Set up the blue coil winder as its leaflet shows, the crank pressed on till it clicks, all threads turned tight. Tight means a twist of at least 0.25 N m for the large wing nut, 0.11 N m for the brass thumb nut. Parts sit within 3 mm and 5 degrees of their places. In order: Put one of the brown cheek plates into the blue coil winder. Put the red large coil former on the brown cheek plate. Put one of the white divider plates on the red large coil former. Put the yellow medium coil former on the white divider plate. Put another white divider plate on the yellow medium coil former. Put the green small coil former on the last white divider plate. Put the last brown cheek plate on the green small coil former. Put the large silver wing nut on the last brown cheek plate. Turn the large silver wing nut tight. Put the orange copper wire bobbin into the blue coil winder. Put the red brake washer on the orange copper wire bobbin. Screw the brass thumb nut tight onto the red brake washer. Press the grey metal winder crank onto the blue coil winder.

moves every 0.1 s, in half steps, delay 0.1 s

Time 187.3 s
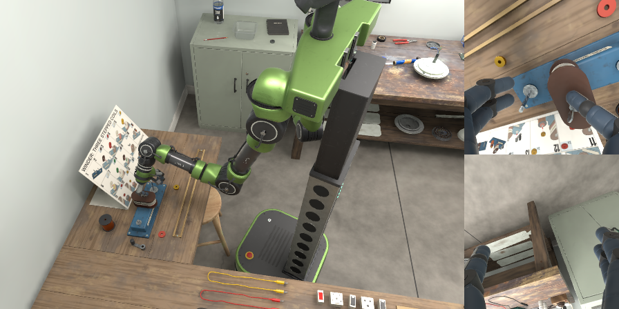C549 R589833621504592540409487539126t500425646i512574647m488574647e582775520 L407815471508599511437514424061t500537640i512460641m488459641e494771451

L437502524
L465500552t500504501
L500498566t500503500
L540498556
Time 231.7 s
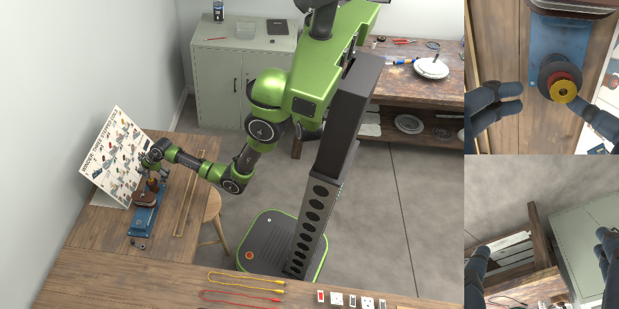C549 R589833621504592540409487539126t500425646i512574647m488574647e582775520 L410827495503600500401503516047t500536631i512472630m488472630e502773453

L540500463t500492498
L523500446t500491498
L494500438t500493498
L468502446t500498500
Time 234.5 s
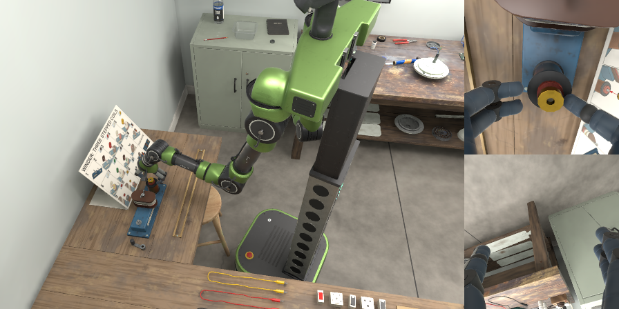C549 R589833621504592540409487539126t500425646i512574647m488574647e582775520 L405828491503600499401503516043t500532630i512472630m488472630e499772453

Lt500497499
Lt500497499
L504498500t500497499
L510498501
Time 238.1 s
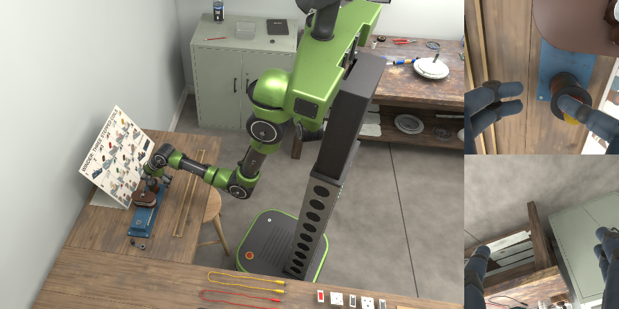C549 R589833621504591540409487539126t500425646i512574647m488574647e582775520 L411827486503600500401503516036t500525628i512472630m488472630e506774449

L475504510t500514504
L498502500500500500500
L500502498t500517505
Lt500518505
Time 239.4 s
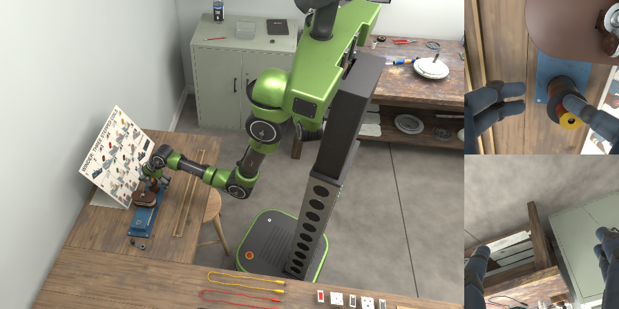C549 R589833621504592540409487539126t500425646i512574647m488574647e582775520 L409828484504600499401504516038t500531629i512476630m488476630e504774450

L461498521t500495500
L468498526500484500500t500498500i500502500m500502500
L478500526500458502500t500496498i500504499m500504499
L487500521500436502500t500499500i500499500m500500501
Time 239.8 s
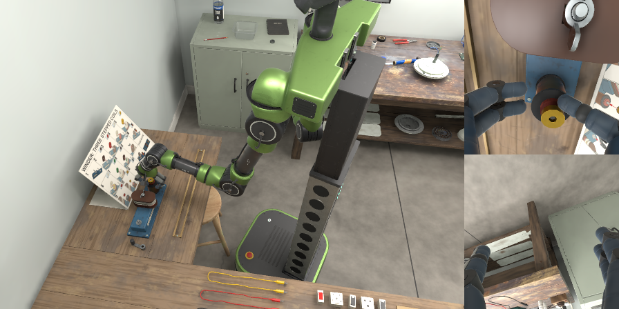C549 R589833621504591540409487539126t500425646i512574647m488574647e582775520 L404828487505600499401505512032t500526629i512477630m488477630e498772453

L493500518498422502500
L495498516498418502500i500498501m500498501
L495498516498416502500
L495500512498430502500
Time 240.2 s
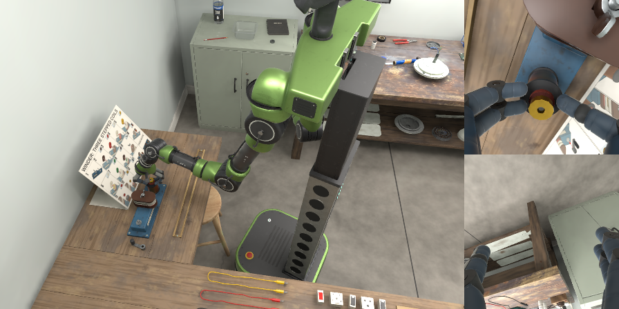C549 R589833621504592540409487539126t500425646i512574647m488574647e582775520 L402828490505600501404505472032t500525629i512476631m488477631e494770457

L497498508
L498498504500478500500
L500498500500492500500
hold
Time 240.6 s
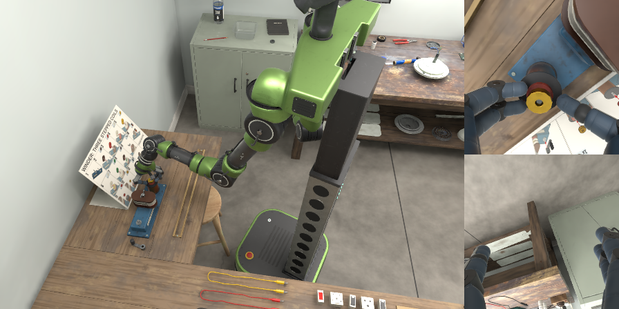C549 R589833621504592540409487539126t500425646i512574647m488574647e582775520 L402828491504600501414504449032t500525629i512476631m488476631e491768459

hold
Li500501500m500501500
L504500500500502500500t500491501i500505500m500505500
Lt500490500
L504498502500504500500t500495500i500505500m500505500
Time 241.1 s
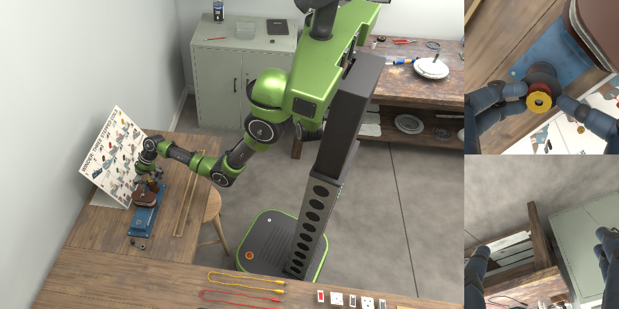C549 R589833621504592540409487539126t500425646i512574647m488574647e582775520 L402828491504600501414504449026t500522630i512478631m488479631e491768459

L504498500i500505500m500505500
L504498500500506500500t500498499i500501500m500501499
L502498500500510500500t500491495i500504497m500505497
L502498500500518500500t500484491i500508495m500509495
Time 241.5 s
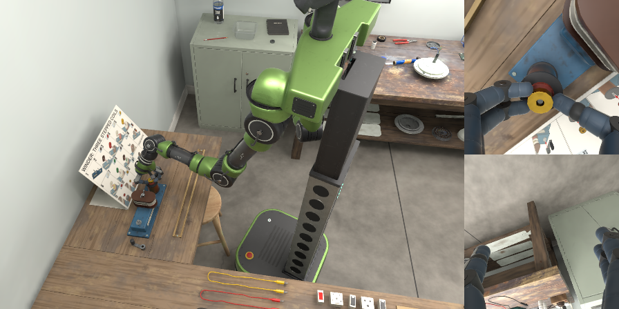C549 R589833621504592540409487539126t500425646i512574647m488574647e582775520 L402828491504600501413504451021t500520630i512482631m488481631e492769459

L502498500502524500500t500481488i500511494m500512494
L502498500502534500500t500483489m500512494
L504496500502542500500t500484490
L504496502500548502500t500485491
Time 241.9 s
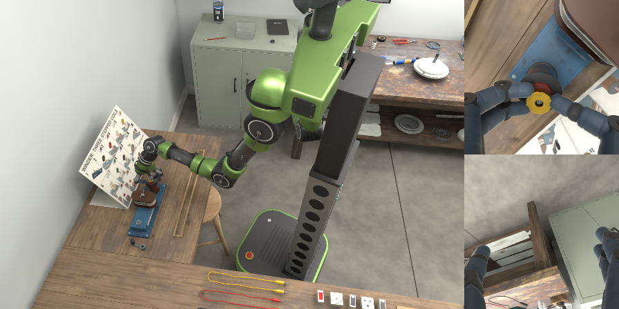C549 R589833621504591540409487539126t500425646i512574647m488574647e582775520 L402829491505600501407505463017t500517628i512483630m488482630e493769458

L504496502500550502500
L504496502500542502500
L504496500500534500500m500511495
L502498500500492500500i500509496
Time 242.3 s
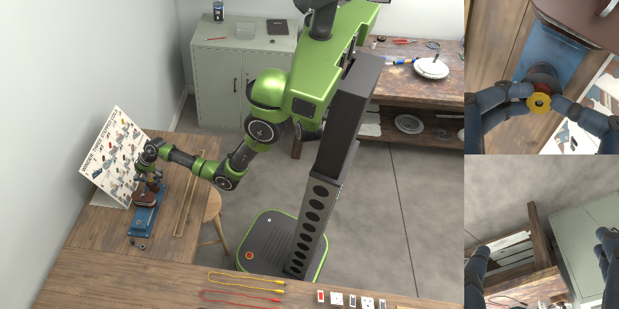C549 R589833621504591540409487539126t500425646i512574647m488574647e582775520 L402829491505600500401505486017t500517629i512484629m488482630e495770456

hold
hold
hold
hold
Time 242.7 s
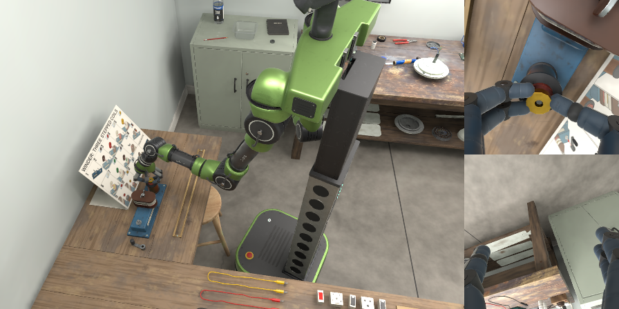C549 R589833621504591540409487539126t500425646i512574647m488574647e582775520 L402829491505600500402505481017t500517628i512484629m488482630e494770457

L504498500500504500500
L504498502500508500500t500486492
L504498502500512500500
L504498502500514500500
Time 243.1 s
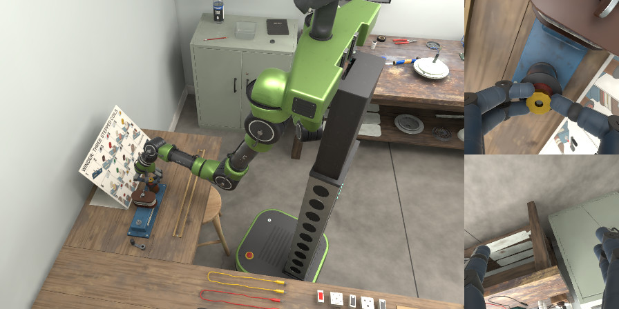C549 R589833621504591540409487539126t500425646i512574647m488574647e582775520 L402829491505600500402505483017t500517628i512484629m488482630e494770456

L502498500500512502500
L502498500500512502500
hold
L502498500500500500500
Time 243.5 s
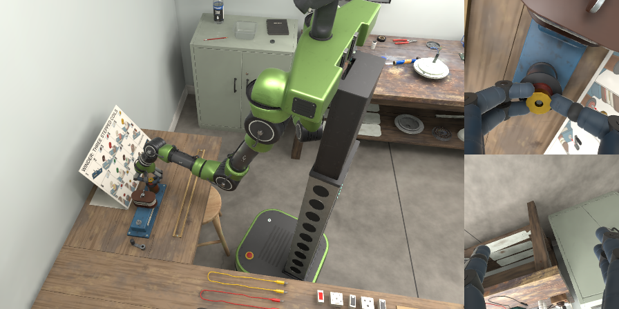C549 R589833621504591540409487539126t500425646i512574647m488574647e582775520 L401829491505600500401505488017t500517629i512484630m488482630e495770456

hold
hold
hold
hold
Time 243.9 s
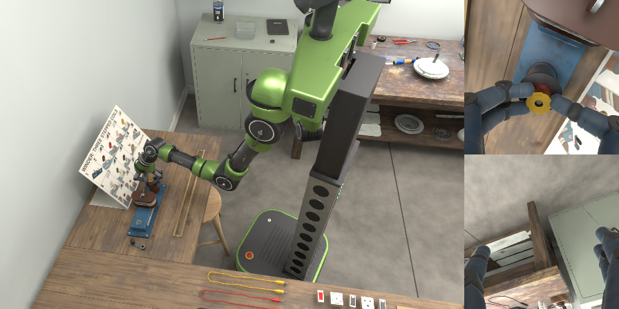C549 R589833621504591540409487539126t500425646i512574647m488574647e582775520 L402829491505600500401505487018t500517629i512483630m488481630e494770456

Lt500489494i500507497m500509495
Lt500496498i500503499m500504498
Lt500501500i500499500m500499500
Lt500502500i500498500m500498500
Lt500503500i500497500m500497500
Lt500504500i500496500m500496500
Lt500510500i500490500m500491500
hold
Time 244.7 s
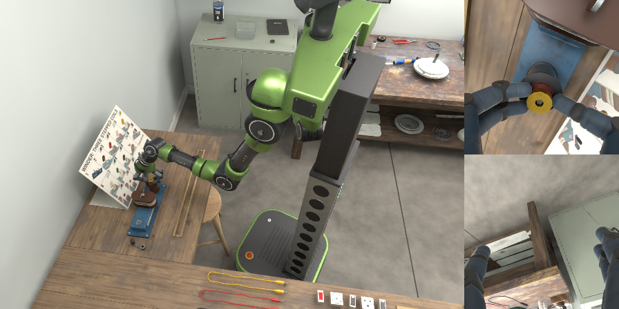C549 R589833621504592540409487539126t500425646i512574647m488574647e582775520 L402829491505600500401505488026t500522629i512479630m488478631e494770456

Lt500506500i500494500m500495500
Lm500499500
hold
L502496498
L502494498
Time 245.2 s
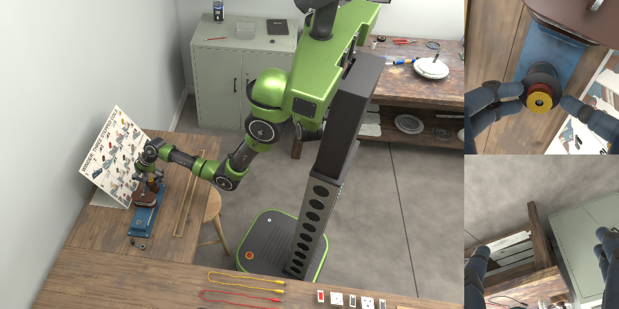C549 R589833621504592540409487539126t500425646i512574647m488574647e582775520 L402829491505600500401505488040t500529629i512472630m488472631e494770456

L502488498
L502482500
L502472500
L502464498
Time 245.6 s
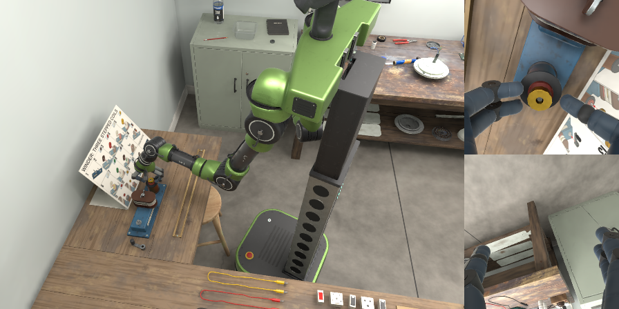C549 R589833621504592540409487539126t500425646i512574647m488574647e582775520 L402826491505600500401505488040t500529629i512472630m488472631e494770456

L501452484502496506500
L502444466507494514500
L504446440512490525500
L505454418514486535500
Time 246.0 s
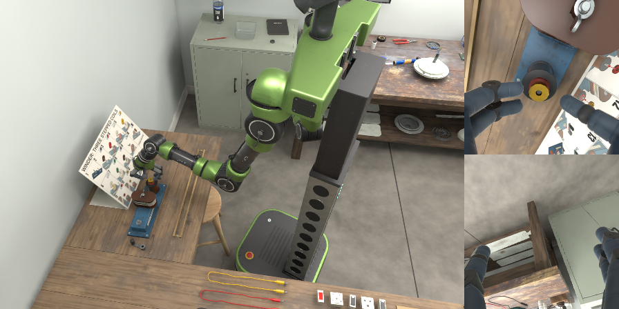C549 R589833621504592540409487539126t500425646i512574647m488574647e582775520 L401819487499600503401499485040t500529629i512472630m488472631e498772453

L506466405515484541500
L506476401515482545500
L505484391511482539500
L504488377508478534500
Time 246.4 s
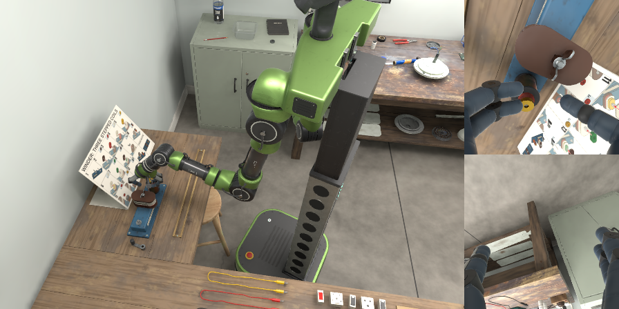C549 R589833621504591540409487539126t500425646i512574647m488574647e582775520 L401814472476597509405479475040t500529629i512472630m488472631e513776445

L501492366503476520500
L501496358501474510500
L500508354498474502500
L501520356498474496500
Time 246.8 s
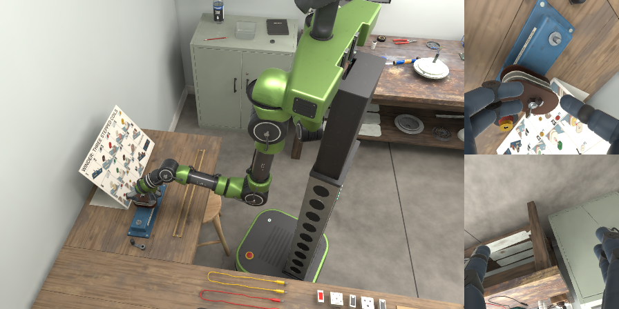C549 R589833621504592540409487539126t500425646i512574647m488574647e582775520 L401813451467594507411472463040t500529629i512472630m488472631e520776442

L499536366499476484500
L498550380500478472500
L495562398501480460500
L494570412505482454500
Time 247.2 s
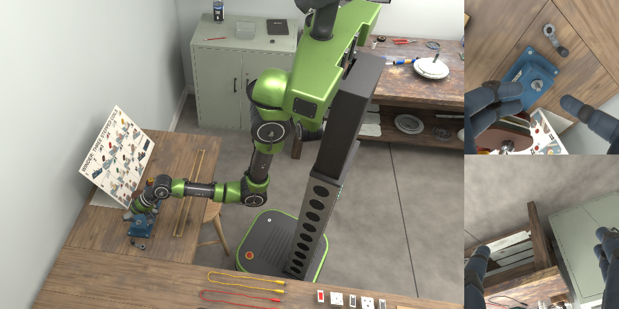C549 R589833621504592540409487539126t500425646i512574647m488574647e582775520 L400821431478597504414483452040t500529629i512472630m488472631e514776441

L495574426507482451500
L496574434507484451500
L499570450505488460500
L500560462504490470500
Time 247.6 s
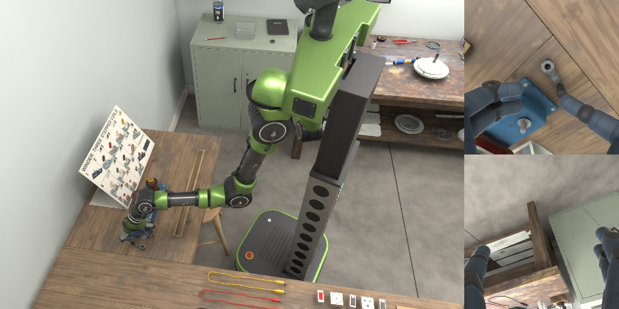C549 R589833621504591540409487539126t500425646i512574647m488574647e582775520 L400833420503600507417507445040t500529629i512472630m488472631e498773438

L503542478503494482500
hold
hold
hold
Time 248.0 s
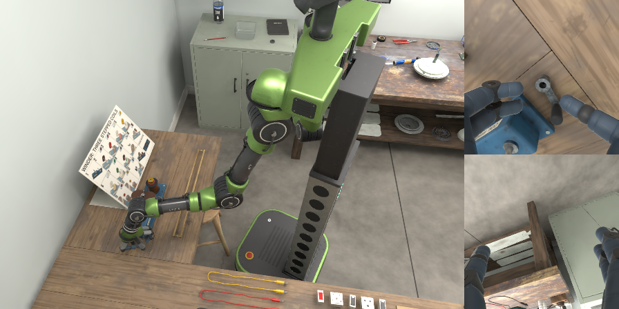C549 R589833621504591540409487539126t500425646i512574647m488574647e582775520 L400838418511599508419514443040t500529629i512472630m488472631e493771436

hold
L500516500t500497500i500503500m500503500
L500532500t500495500i500504500m500505500
L500548500498502500500i500505500m500505500
L502552500t500496500i500504500m500505500
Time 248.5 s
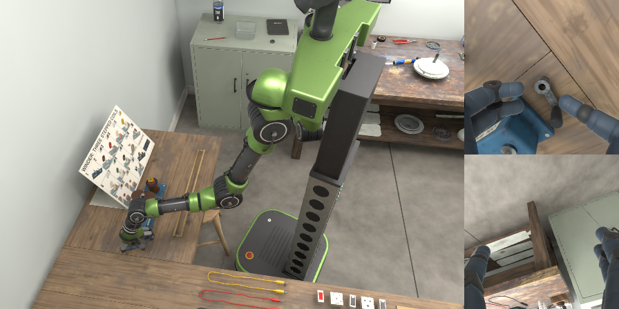C549 R589833621504591540409487539126t500425646i512574647m488574647e582775520 L400841418511599508419514443034t500526629i512475630m488475631e492770436

L502548500t500496499m500503499
L502538500t500498500m500502500
Lt500496499i500503500m500503499
L502510500t500500501i500501501m500500501
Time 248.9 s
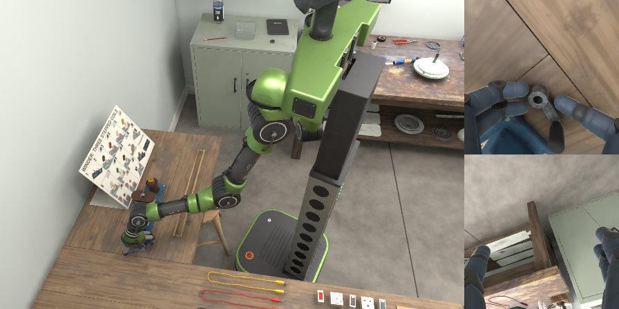C549 R589833621504591540409487539126t500425646i512574647m488574647e582775520 L400849418511599507419514443026t500522629i512478630m488479630e491770436

Lt500501501
hold
Lt500503502
hold
Lt500498502i500505500m500505500
Lt500497501
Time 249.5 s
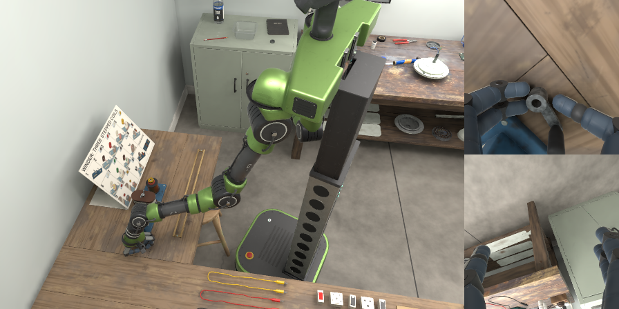C549 R589833621504591540409487539126t500425646i512574647m488574647e582775520 L400849418511599507419513443024t500521629i512479631m488479631e491770436

Lt500496501i500505500m500506500
L504504502t500496500i500505499m500506499
Lt500496501i500505500m500506500
Lt500500501i500501499m500501499
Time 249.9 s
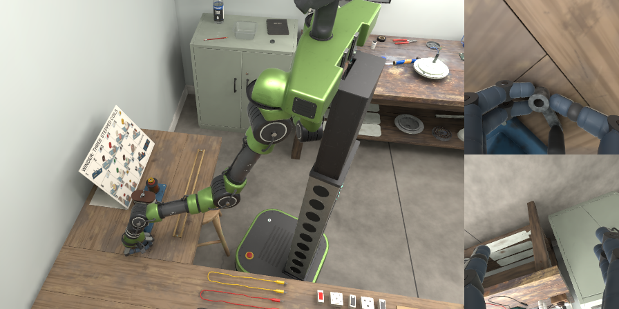C549 R589833621504591540409487539126t500425646i512574647m488574647e582775520 L399849417511599507419513443014t500516629i512485631m488485631e491770436

Lt500494496i500505497m500505497
Lt500488492i500510494m500510494
Lt500483488i500513492m500513492
Lt500485490i500513493
Lm500513493
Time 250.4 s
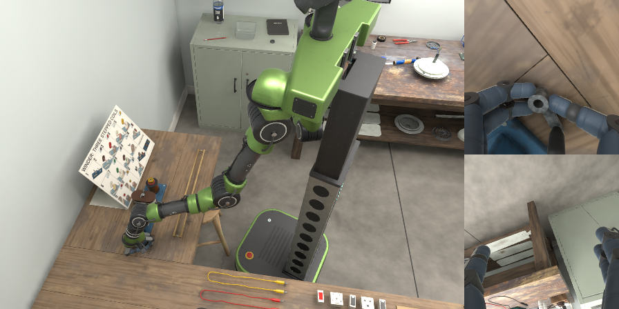C549 R589833621504591540409487539126t500425646i512574647m488574647e582775520 L400850418511599507419513443011t500513626i512485630m488486630e491770436

Lt500487493i500514493m500514493
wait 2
L502500500
L502498500
L502494500
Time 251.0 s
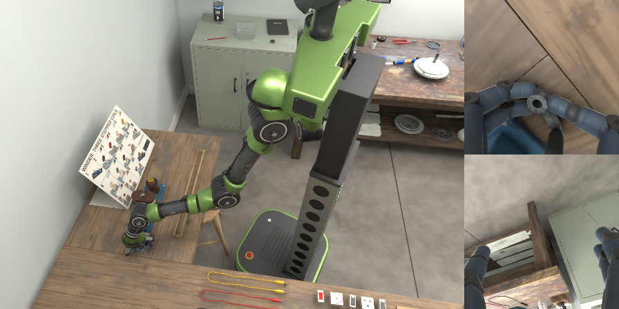C549 R589833621504591540409487539126t500425646i512574647m488574647e582775520 L400849418511599507419514443011t500514626i512485630m488486631e490770436

L502488500
L502478500
L502468500500496500500
L500462506498480500500
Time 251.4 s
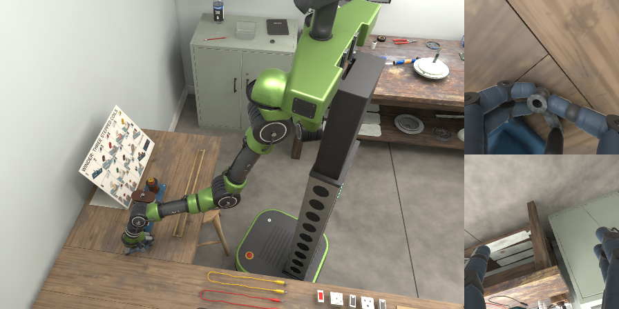C549 R589833621504591540409487539126t500425646i512574647m488574647e582775520 L400847418511599507419514443011t500514626i512485630m488486631e491770436

L499460514494460500500
L497466520490438501500
L497472520486422503500
L495476520486412507500t500487494i500514492m500514491
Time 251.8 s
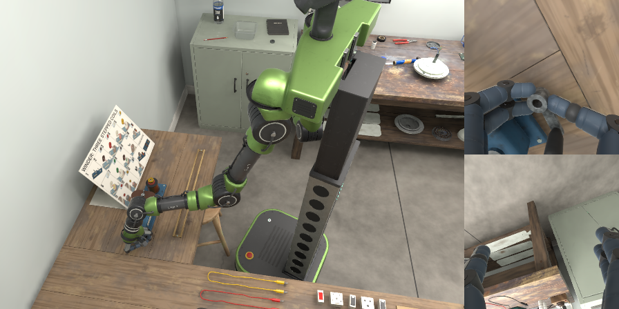C549 R589833621504591540409487539126t500425646i512574647m488574647e582775520 L399842420509599506438511423011t500514626i512485630m488486631e490770438

L497480520487408509500
L497482520487408513500
L497482520489408513500
L497482520491408515500
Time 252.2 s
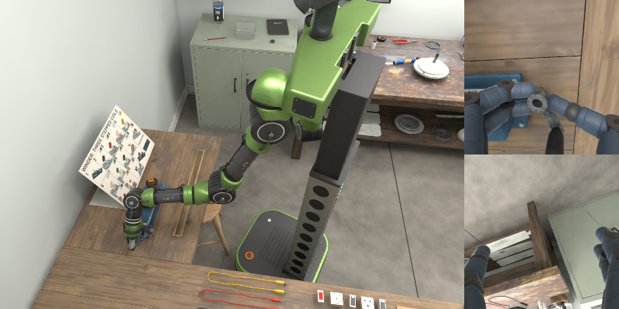C549 R589833621504591540409487539126t500425646i512574647m488574647e582775520 L399839423501600502482503402011t500514627i512485631m488486631e487768441

L499484520495408516500
L499484518497414522500
L499486518500420528500
L501488516502430534500
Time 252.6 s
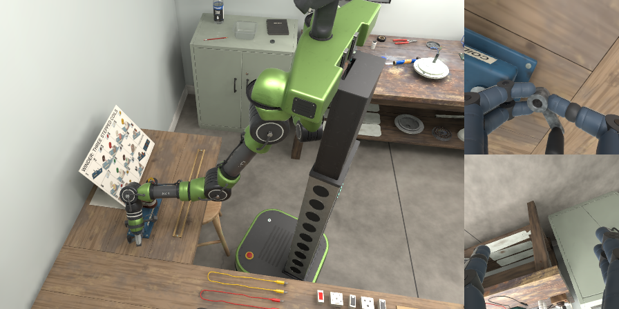C549 R589833621504591540409487539126t500425646i512574647m488574647e582775520 L398837426489599498529502404011t500514627i512485631m488486631e484767442

L503490514505436540500
L505490514507442544500
L503490514509444546500
L503490516515442543500
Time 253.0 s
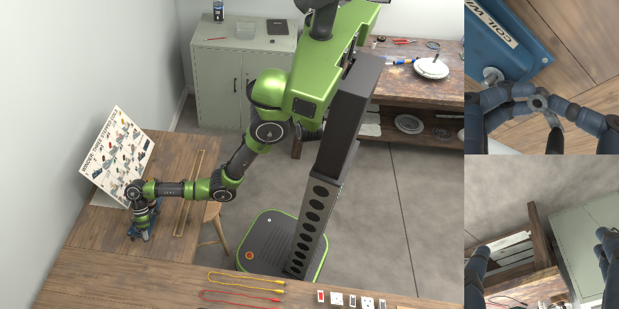C549 R589833621504591540409487539126t500425646i512574647m488574647e582775520 L398836429469595494558514419011t500514627i512485631m488486631e491770443

L501490516521436541500
L501488518528430534500
L499486520534424528500t500488494i500515491
L497486520539418519500
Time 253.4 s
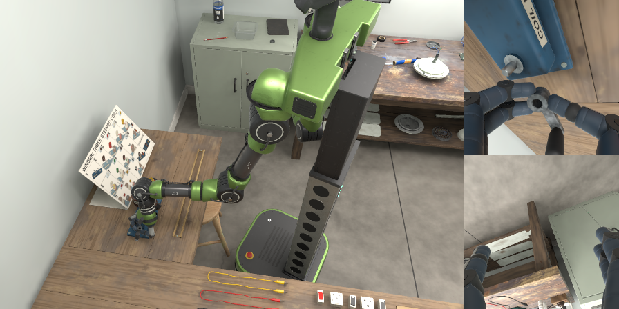C549 R589833621504591540409487539126t500425646i512574647m488574647e582775520 L397834432453588492577537448011t500514627i512485631m488486631e496772442

L497484522541416513500
L495484522543414507500
L495484522542414503500
L495486520542416497500
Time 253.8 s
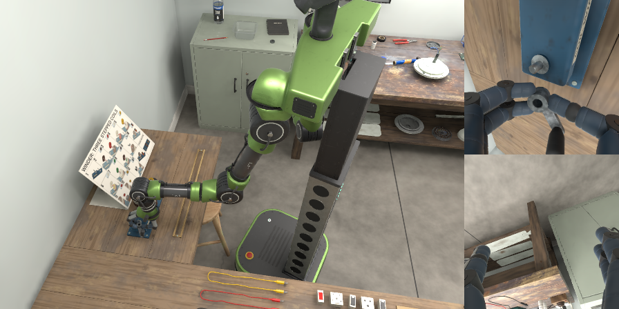C549 R589833621504591540409487539126t500425646i512574647m488574647e582775520 L396832436452587488587548504011t500514627i512485631m488486631e494771441

L495486520540418491500
L495486518533422484500
L495488518527428476500
L493488518522432470500
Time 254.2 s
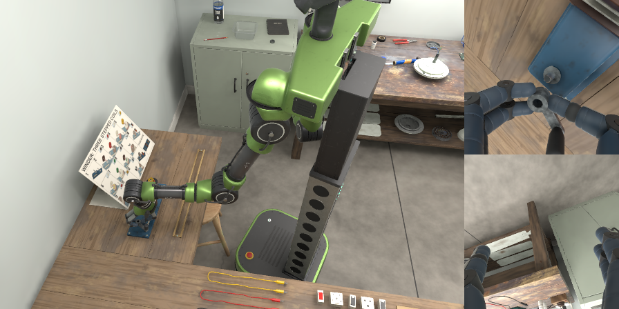C549 R589833621504591540409487539126t500425646i512574647m488574647e582775520 L395830438463592487582539543011t500514627i512485631m488486631e488769440

L493490518518434469500
L495496518512442471500
L495500518508454475500
L499502514505470482500
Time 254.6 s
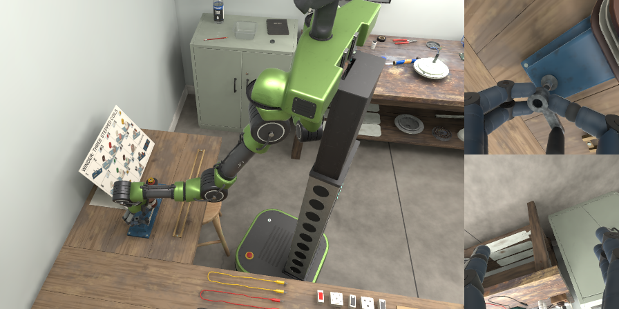C549 R589833621504591540409487539126t500425646i512574647m488574647e582775520 L394830441483597485568523570011t500514627i512485631m488486631e478764440

hold
Li500515490m500515490
L502498500
hold
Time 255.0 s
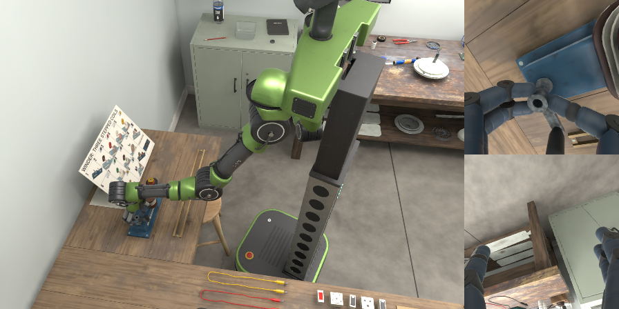C549 R589833621504591540409487539126t500425646i512574647m488574647e582775520 L394830442489598485564519575011t500514627i512485631m488486631e476762440

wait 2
L500502500496504502500
L500506500492508503500
L502510502
L502512502
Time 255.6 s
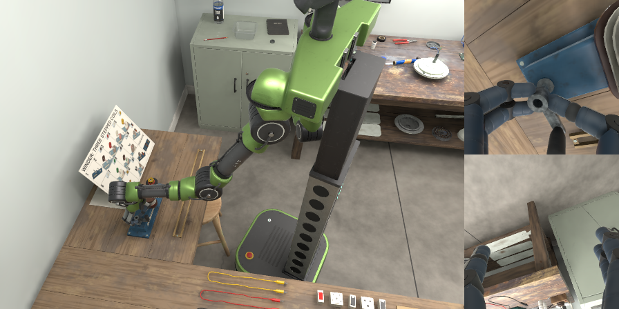C549 R589833621504591540409487539126t500425646i512574647m488574647e582775520 L394831442488598484565521573011t500514627i512485631m488486631e476762440

L502512500498502502500
L502510500
L502508500
hold
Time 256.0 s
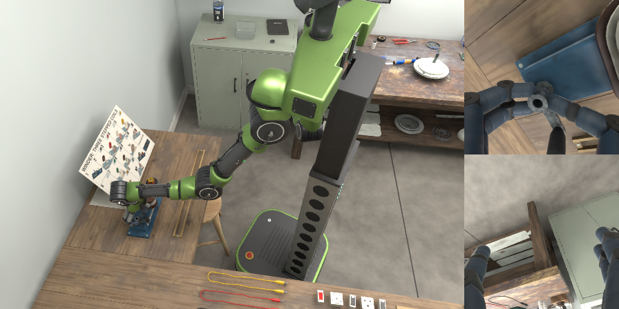C549 R589833621504591540409487539126t500425646i512574647m488574647e582775520 L394833442486598482566522572011t500514627i512485630m488486631e476763440

hold
Lt500492498i500513492m500512492
Lt500494499i500511493m500511493
Lt500492497i500513492m500512492
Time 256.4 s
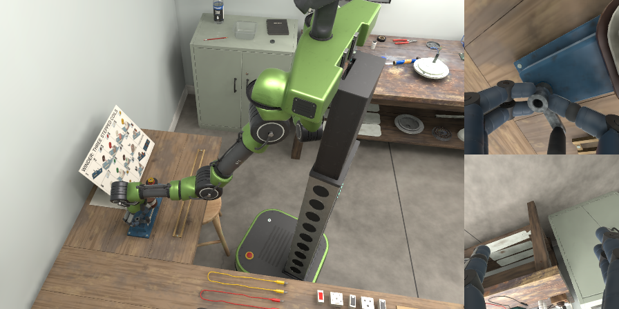C549 R589833621504591540409487539126t500425646i512574647m488574647e582775520 L394833442486597482566522572012t500515628i512485630m488486631e476763440

Lt500490495i500512492
L502502500t500491496i500511493m500510493
L502506500
L502510500
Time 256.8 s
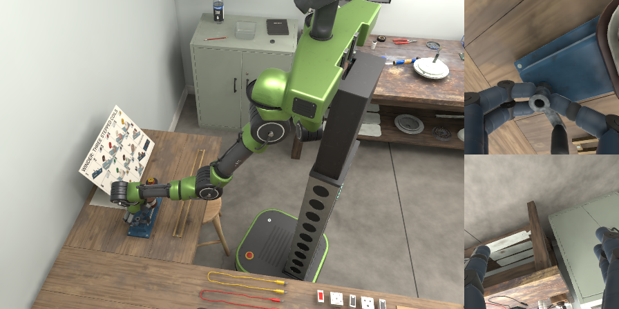C549 R589833621504591540409487539126t500425646i512574647m488574647e582775520 L394834442486597482566522572012t500515629i512485630m488487631e476763440

L502512500
L502514500
L502516500t500490494i500512492m500511492
L502516500t500488493i500513491m500513491
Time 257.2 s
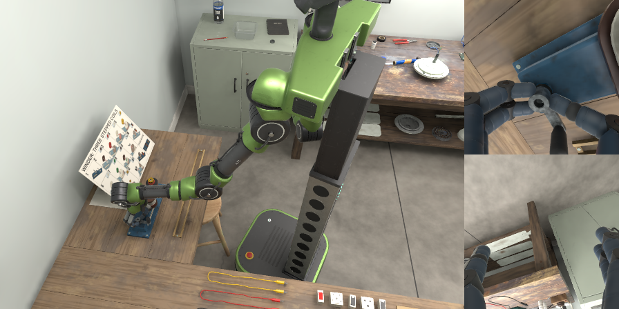C549 R589833621504591540409487539126t500425646i512574647m488574647e582775520 L394835442486597482566522572012t500515629i512485630m488487630e475762440

L502516500t500487492i500515490m500514490
L502518500t500488494i500515491
L502520500m500514491
L502520500
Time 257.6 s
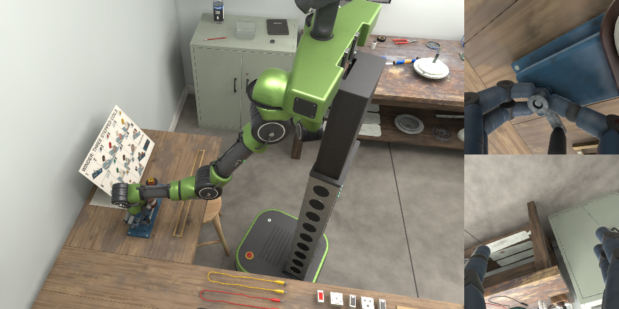C549 R589833621504592540409487539126t500425646i512574647m488574647e582775520 L394836442486597482566523572011t500514627i512485629m488486630e475762440

L502520500t500486491i500513494m500513494
hold
hold
L502512500
L500504498500500500500
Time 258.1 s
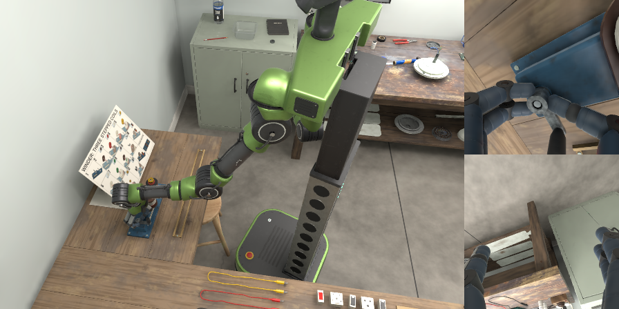C549 R589833621504592540409487539126t500425646i512574647m488574647e582775520 L394837442485597482566523572011t500514626i512485629m488486630e475762440

L500500498
L500496498
L500494498
L500492500
